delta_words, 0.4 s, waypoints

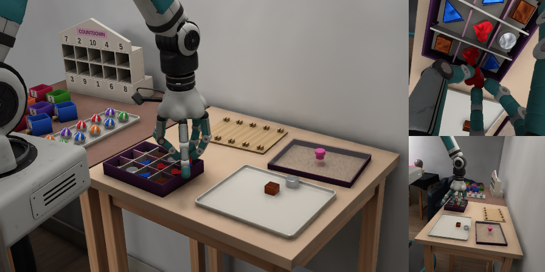R -64 546 1106, 0 100 0, 94 0 35, 21, tips 0 -19 146, 102 -33 138, 11 14 147, -11 15 147, -102 -33 138. Camera 613, -2 42 91, 100 4 0

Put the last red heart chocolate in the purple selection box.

R left 52 away 57 ccw 40 close 15t500503498i500500500m498497499r502497498l500500500
